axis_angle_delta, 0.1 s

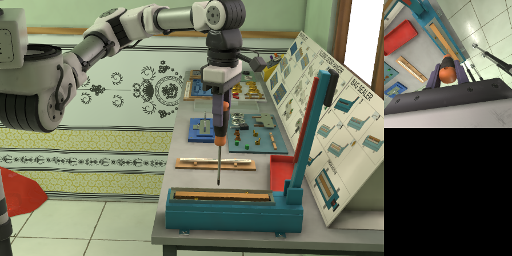R 631 -20 1084, 0 0 -100, -65 -76 0, 31. Base. Camera 311 -921 1423, 25 90 -36, 96 -27 1

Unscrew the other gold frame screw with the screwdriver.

position: 1.4 0.0 0.1; rotation: 0.00 0.00 -1.00 28.2; gripper: 2.2
base: 0.0 0.0 0.0
